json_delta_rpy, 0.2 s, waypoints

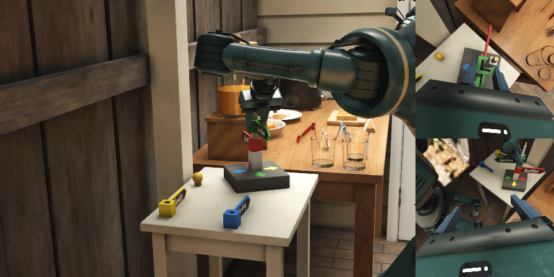R 341 -191 342, -1 79 -61, 100 2 0, 110. L 544 109 183, 54 -24 -81, -39 -92 1, 33. Base. Camera -693 1108 529, 81 -54 -24, -56 -82 -3

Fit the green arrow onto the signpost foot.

{"left": {"position": {"x": 0.0, "y": 0.0, "z": -15.3}, "grip": 0.00}, "base": {"forward": -0.2, "left": -0.1, "turn_left": 0.0}}
